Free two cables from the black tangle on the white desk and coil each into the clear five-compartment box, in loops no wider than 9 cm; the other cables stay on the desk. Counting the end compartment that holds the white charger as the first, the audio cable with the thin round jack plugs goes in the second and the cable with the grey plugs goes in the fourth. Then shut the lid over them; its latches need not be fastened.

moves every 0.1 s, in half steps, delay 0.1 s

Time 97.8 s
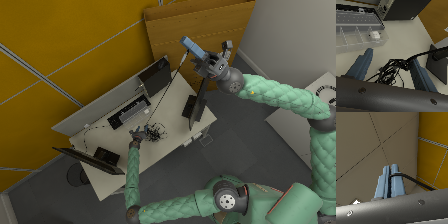C570 R499617342431431525457565562003e648715312 L413911360517551584594465502066e426827201

L501530458487494487500e501506499
L501522443e509518477
R504492490 L501518438500502500500e512520469
L505510436500504500500e513520465
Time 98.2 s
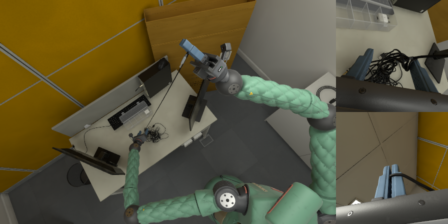C570 R499618342431431524457565562003e649716313 L413919350518557580588453513066e426824197

L512498444501506504500e518524458
L522476456514512517497e531548440
L532452469528520531500
L541432479536524540500
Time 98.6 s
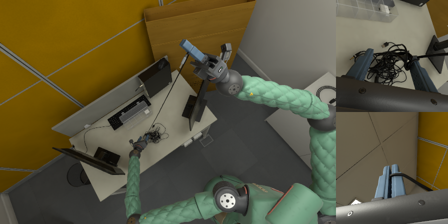C570 R499618342431431524457565562003e648717313 L416917340520553582591460504065e433832182

R504496493 L545422484538522542500
L548418484538520542500
L544424485533518540500e566596456
L528452489522512526500e544568479
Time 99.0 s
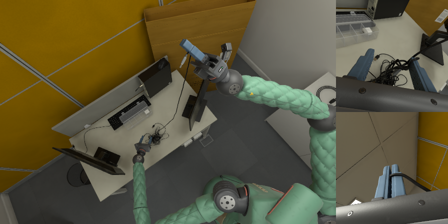C570 R499618342431431524457565563003e648717313 L426901337520536591598491482063e447851166

L510482496510504510497e517534500
hold
hold
hold
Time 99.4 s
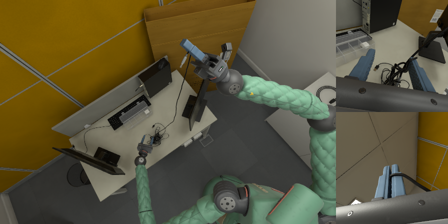C570 R499618342431431524457565562003e648717313 L428898336520531593598501479060e450854165

hold
hold
hold
hold
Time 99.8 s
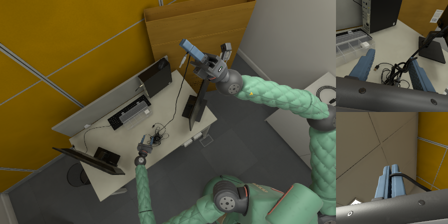C570 R499618342431431524457565562003e648717313 L428897336520531593598501479060e450854165

L501496499
hold
L501496499
L501496499
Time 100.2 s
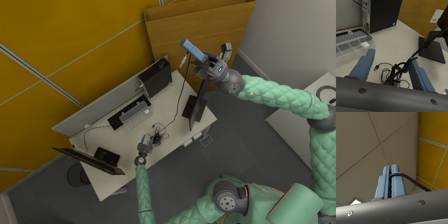C570 R499618342431431524457565562003e648717313 L428898336520531593598501479060e450854165

hold
hold
hold
hold
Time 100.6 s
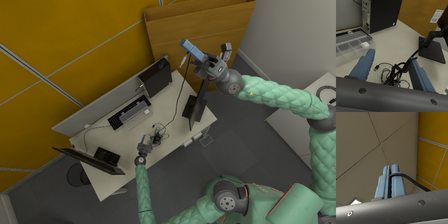C570 R499618342431431524457565562003e648717313 L428898336520531593598501479060e450854165

hold
hold
hold
hold
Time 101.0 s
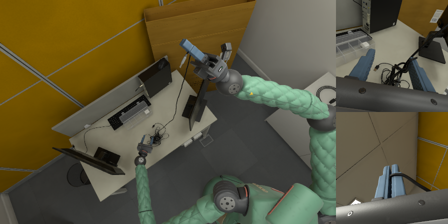C570 R499618342431431524457565562003e648717313 L428898336520531593598501479060e450854165

hold
hold
hold
hold
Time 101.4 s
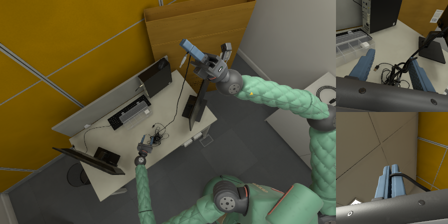C570 R499618342431431524457565562003e648717313 L428898336520531593598501479060e450854165

hold
hold
hold
hold
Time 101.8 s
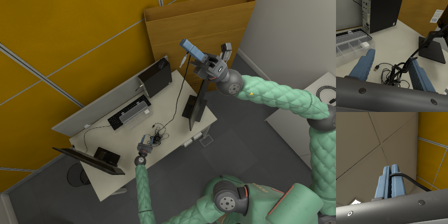C570 R499618342431431524457565562003e648717313 L428898336520531593598501479060e450854165

hold
hold
hold
hold
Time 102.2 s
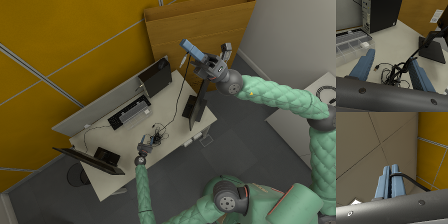C570 R499618342431431524457565562003e648717313 L428898336520531593598501479060e450854165

R506490494 L499500504
R507486493 L496504510499500499500
R507484493 L494504511
R507484493 L493506510497500500500
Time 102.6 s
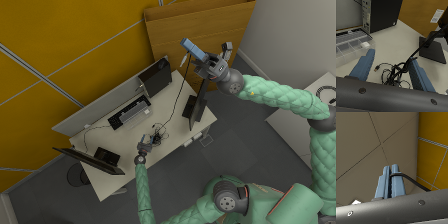C570 R500617342431431524457565562003e648716313 L427899338520532593598500479060e449854167

R509484492 L494506511
R509484492 L494506511499500501500
R507484493 L494504511
R507482493 L493506513499500501500
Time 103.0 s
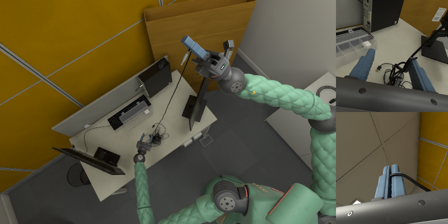C570 R500614342431431524457565562003e648715311 L425901341520533592598500479060e447854170

R507482493 L493506513497500500500
R509484494 L494506511
R509484494 L494506511
R510484493 L494506511499500501500
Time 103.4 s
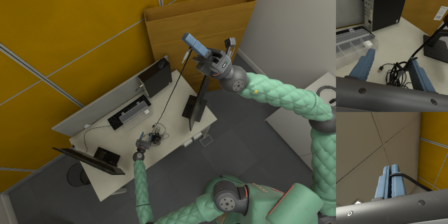C570 R501612341431432524457565562003e648713310 L423903344520534592598500478060e445854174

R509482492 L494504511
R509482492 L494504511497500500500
R509482492 L494506511
R507482493 L494506511
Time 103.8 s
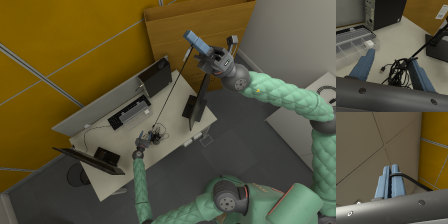C570 R502609341431431524457565562003e648712309 L422905347521535591598499478060e443854177

R509482494 L493508510499498501500
R509480494 L494508511
R510480493 L494510511497500503500
R509482492 L493510510
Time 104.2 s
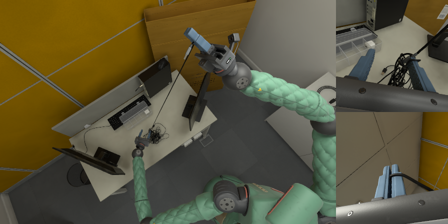C570 R503606341432431525457565562003e647710307 L420907350520536591598499479060e442855182

R506488492
L500502500499500501500
R506492494
hold
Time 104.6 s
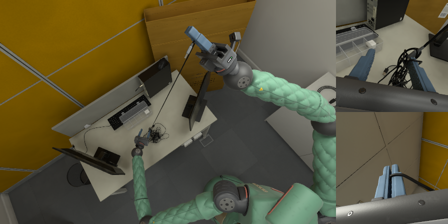C570 R503605341431431525457565562003e647710307 L419908352521537591598499478060e441855183

hold
hold
hold
hold
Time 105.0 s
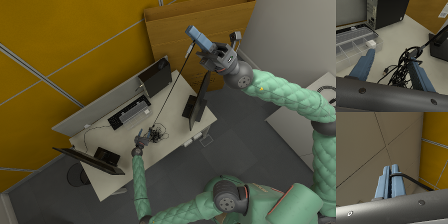C570 R503605341432431525457565562003e647710307 L419908352520537591598499478060e441855183

hold
hold
hold
hold
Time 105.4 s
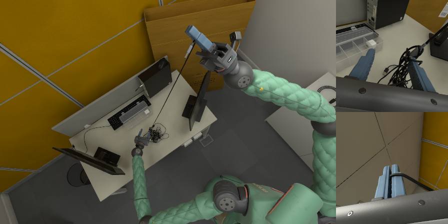C570 R503605341431431524457565562003e647710307 L419908352520537591598499478060e441855183

hold
hold
hold
hold
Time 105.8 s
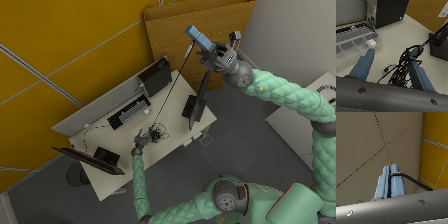C570 R503605341431431524457565562003e647710307 L419908352520537591598500478060e441855183

hold
hold
hold
hold
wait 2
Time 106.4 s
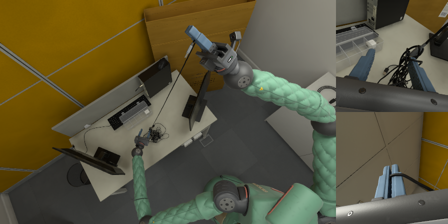C570 R503605341431431524457565562003e647710307 L419908352520537591598500478060e441855183

hold
hold
hold
hold
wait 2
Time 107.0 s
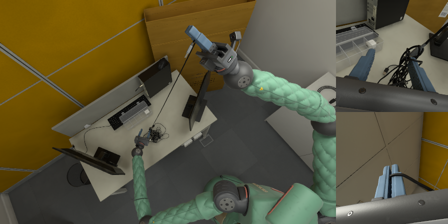C570 R503605341431431524457565562003e647710307 L419908352520537591598500478060e441855183

L501500496
L501506496
L501508499
L501508499
L501506499
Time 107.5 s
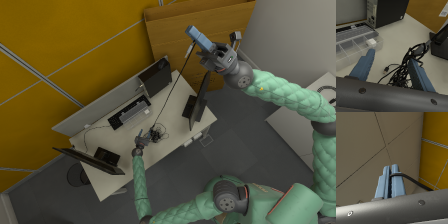C570 R503605341431431524457565562003e647710307 L419910351520537591598500478060e442856183

L500508497
L501506499
L503508497e497506514
L503506497e497506514
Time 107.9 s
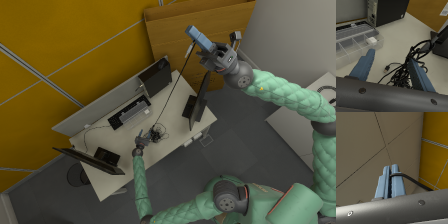C570 R503605341431431524457565562003e647710307 L419912351520537591598500478060e442858184

L501508499e501512516
L501508499e503516514
L503506497e504518513
L501502496e503514511
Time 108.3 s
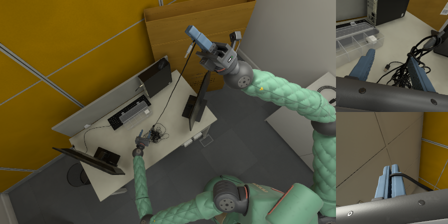C570 R503604341431431524457565562003e647709307 L419915352520537591598500478060e442858184

Le501510513
hold
L501496499
hold
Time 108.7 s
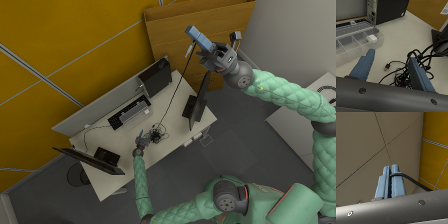C570 R503605341431431524457565562003e647709307 L419915351520537591598500478060e443859184

hold
hold
hold
hold
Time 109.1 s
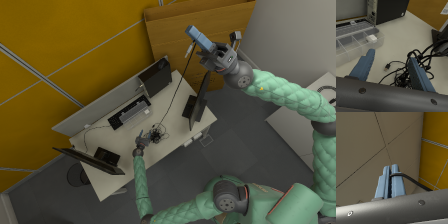C570 R503605341431431524457565562003e647709307 L419916352520537591598500478060e443859184

hold
hold
hold
hold
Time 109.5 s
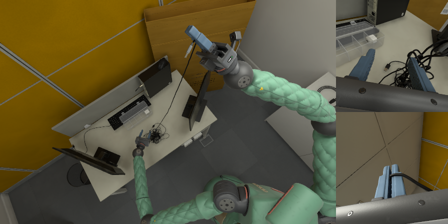C570 R503605341431431524457565562003e647709307 L419915351520537591598500478060e443859184

hold
hold
hold
hold
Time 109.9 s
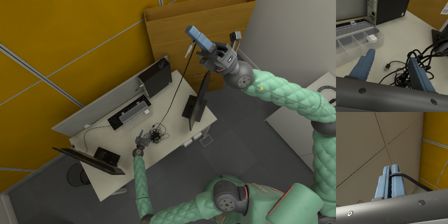C570 R503605341431431524457565562003e647709307 L419916351520537591598500478060e443859184

hold
L499486482
L496478467
L495472460
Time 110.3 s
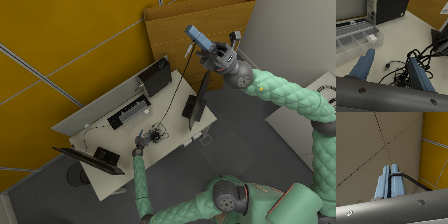C570 R503605341431431524457565562003e647709307 L419915350520537591598500478060e443859183

L498470463
R504496493 L503466469504504499500
L512464475507512496496
L524466485517524492500
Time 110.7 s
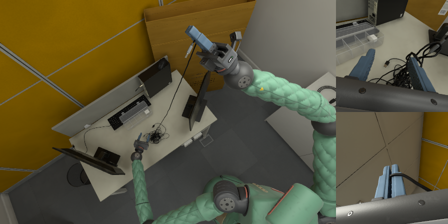C570 R503604341431431524457565562003e647710307 L418908342522536591597499476060e447858175

L534464495524536488492
L544466502527540488500
L545464506527540488500e513560560
L548468506524538488500e505548562
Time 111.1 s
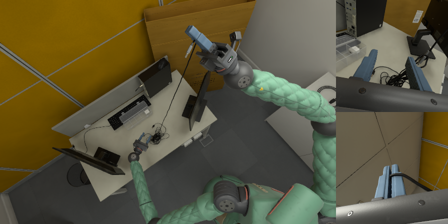C570 R503605341431431524457565562003e647710307 L426902342547518586588498452052e454875182

L549472508521534490500e503540561
L549482511514522495500e502528542
Re477502497 L545488512506508497497
L530492505
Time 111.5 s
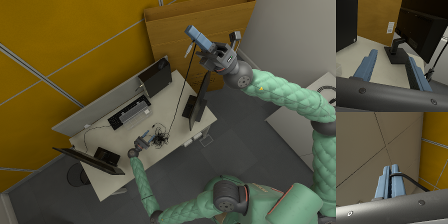C570 R503605341431431524457565562003e647709307 L434898344564504577577500436052e455880188

hold
hold
hold
L500498500
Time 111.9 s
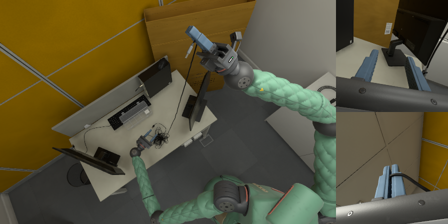C570 R503604340431431524457565562003e647708306 L438897345564504576576500436049e455880188

hold
hold
hold
hold
